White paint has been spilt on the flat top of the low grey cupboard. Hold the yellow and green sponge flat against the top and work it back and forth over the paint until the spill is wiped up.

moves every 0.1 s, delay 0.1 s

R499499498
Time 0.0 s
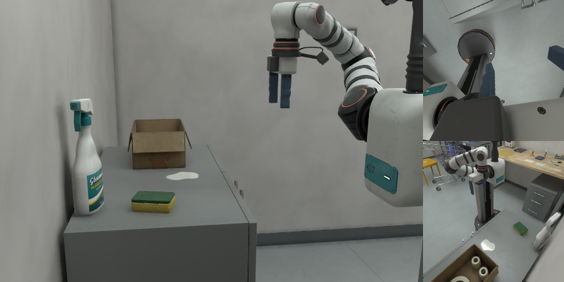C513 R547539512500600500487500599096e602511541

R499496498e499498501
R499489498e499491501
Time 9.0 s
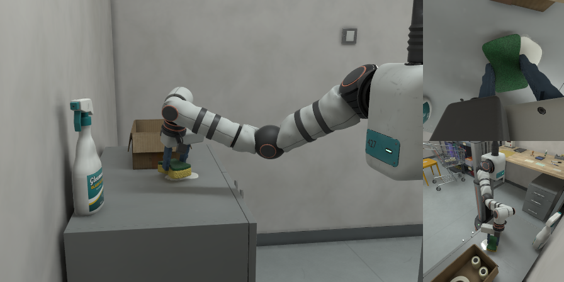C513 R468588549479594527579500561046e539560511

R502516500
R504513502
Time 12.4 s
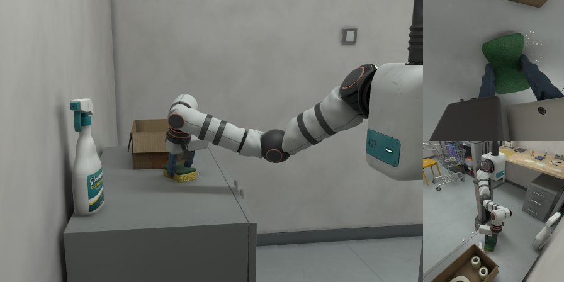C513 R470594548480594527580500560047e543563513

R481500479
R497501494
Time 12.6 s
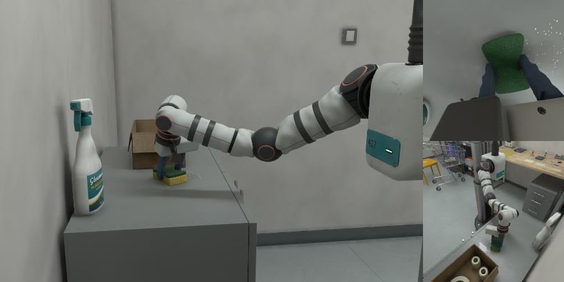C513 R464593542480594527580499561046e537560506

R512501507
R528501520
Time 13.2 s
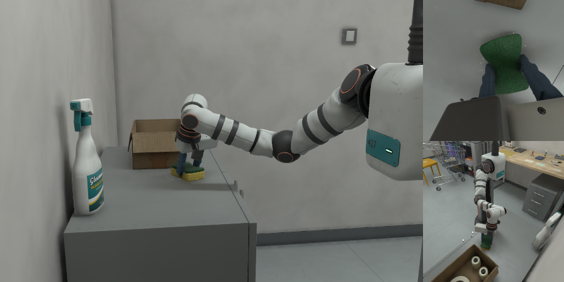C513 R480594555479594527580501561046e551565521

R521500514
R503500502
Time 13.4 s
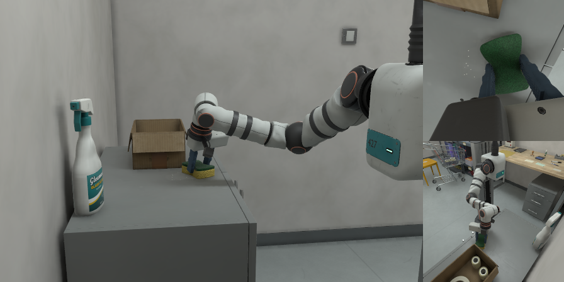C513 R487594560479594527579500561046e562562531

R486501492
R469502482
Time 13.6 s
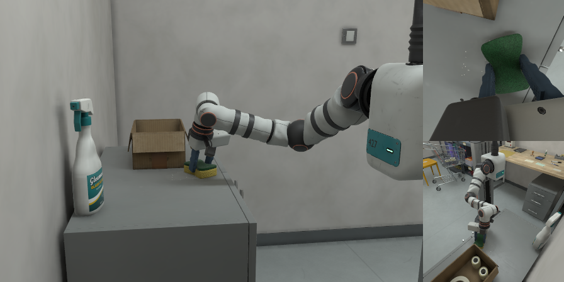C513 R486593560479594527580500561046e563560533

R457502474
R451502470
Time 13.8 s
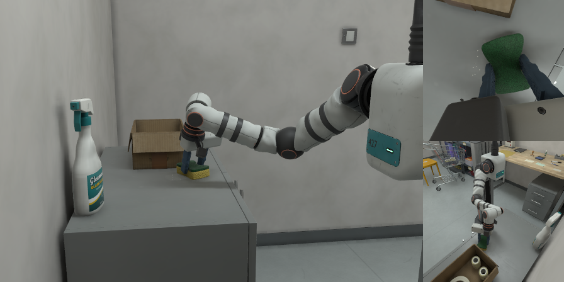C513 R481593558479594527580500561047e554564524

R452501470
R463501476
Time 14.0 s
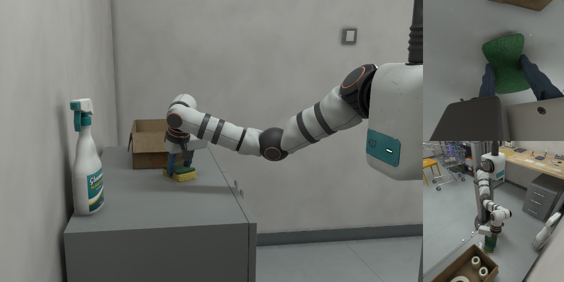C513 R468594550480594527580500560047e542562513

R477500484
R494500497
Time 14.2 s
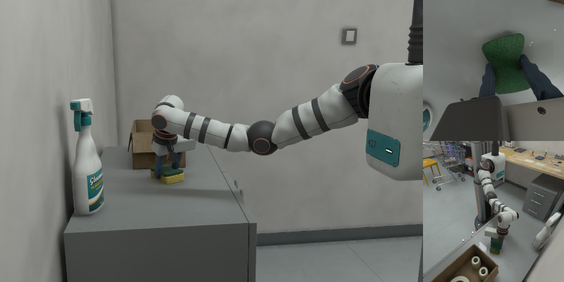C513 R461594546480594527580499561047e534556505

R511501509
R528501521
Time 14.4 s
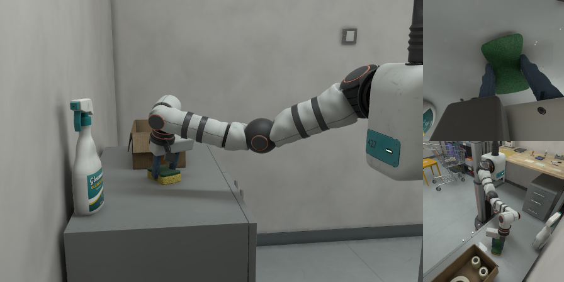C513 R461593546480594527580500561046e533554504

R540501530
R544501533
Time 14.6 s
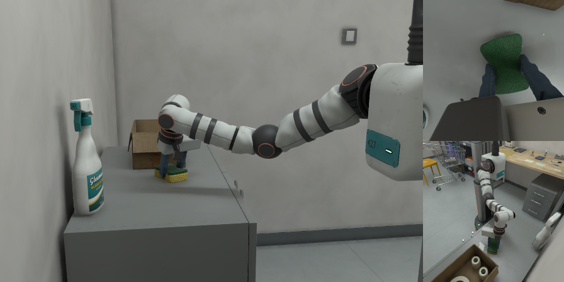C513 R468594551479594527580500561046e538559509

R543500532
R534500524
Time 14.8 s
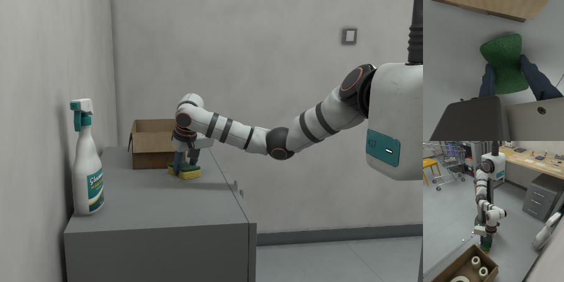C513 R477594559479594527580501561046e548563519

R523500515
R511500507
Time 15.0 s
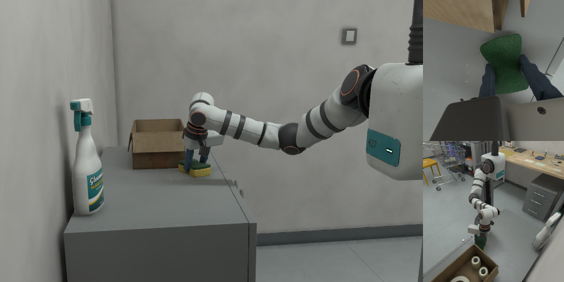C513 R484594564479594527579500561046e557562528

R504501501
hold
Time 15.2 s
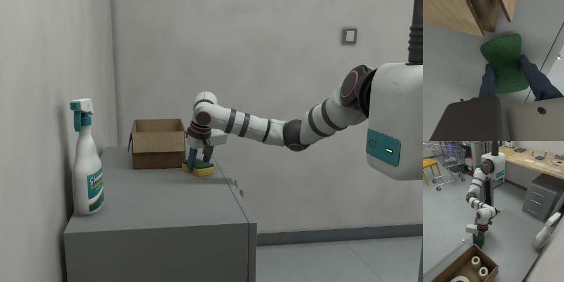C513 R486593565479594527579500561046e561560532

hold
R494501493
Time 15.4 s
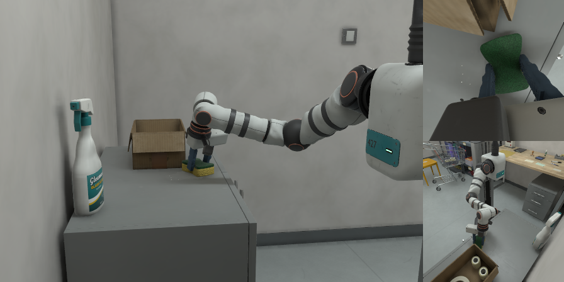C513 R486594565479594527579500561046e561560532

R486501485
R475501473
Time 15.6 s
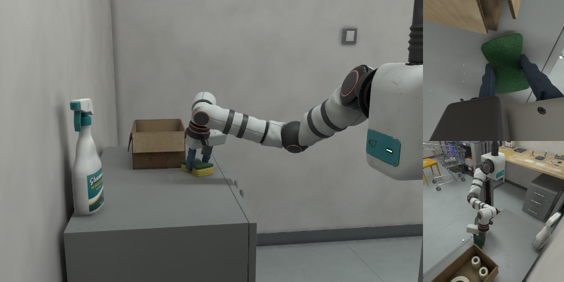C513 R484593563479594527580500561046e559561530

R465502463
R460502458
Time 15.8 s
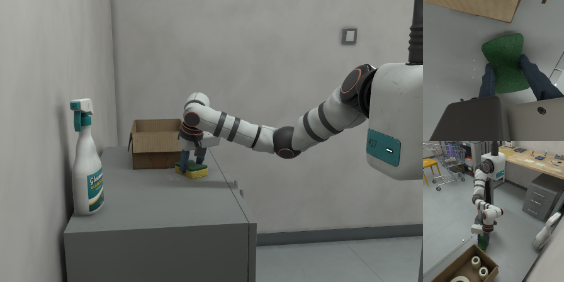C513 R478593557479594527580500561046e552563524

R461501459
R470500468
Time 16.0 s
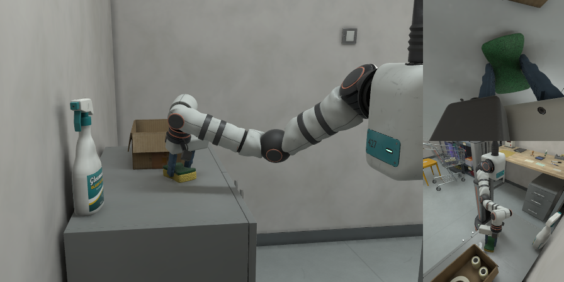C513 R472594551480594527580500561047e543563513

R481500479
R497501494
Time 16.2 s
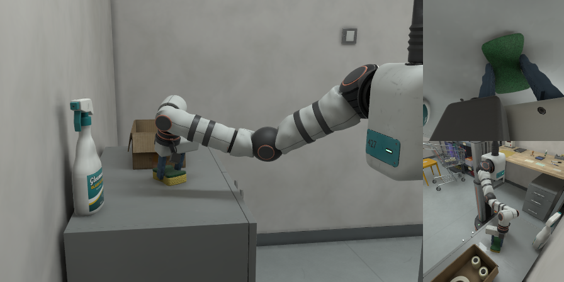C513 R464593542480594527580499561046e537560505

R512501507
R528501520
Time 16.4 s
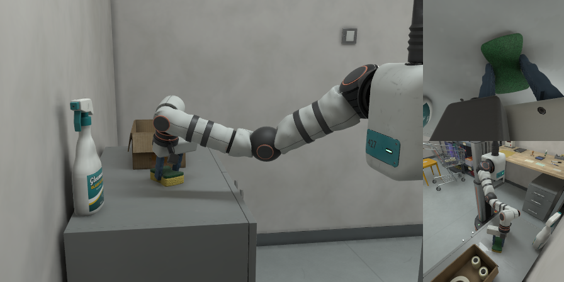C513 R464594542479594527580500561046e536560504

R540501530
R545501534
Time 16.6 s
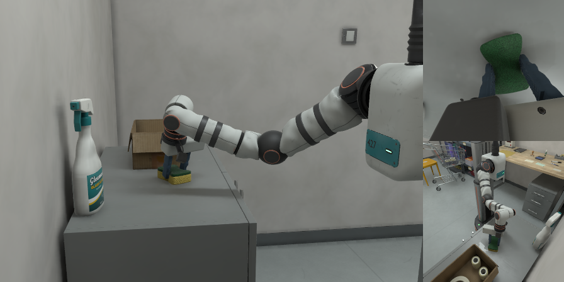C513 R471594548479594527580500561046e541563510

R543500532
R533500524
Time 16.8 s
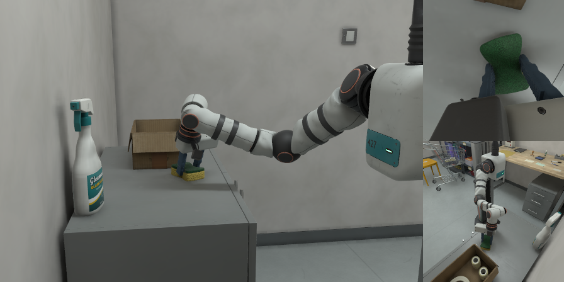C513 R481594555479594527580500561046e552565521

R521500514
R504500502
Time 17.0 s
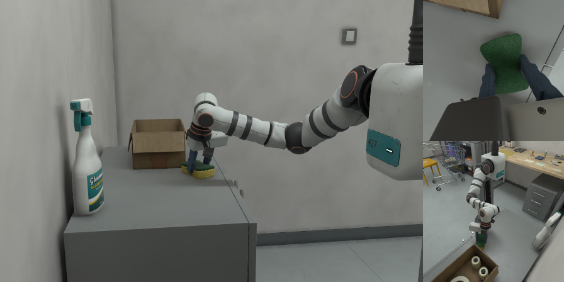C513 R487594560479594527579500561046e561562531

R487501491
R470502481
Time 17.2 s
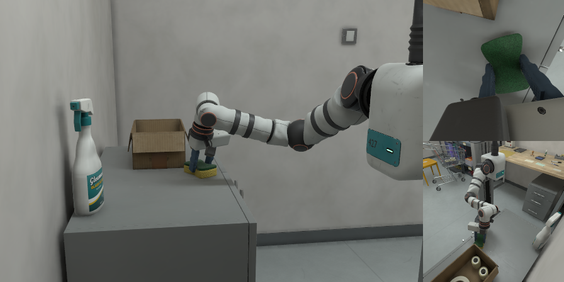C513 R487593560479594527580500561046e563560533

R457502473
R452502468
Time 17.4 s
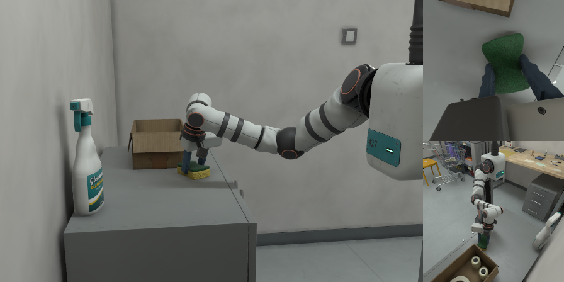C513 R479594556479594527580500560047e555564525

R453501469
R463500475
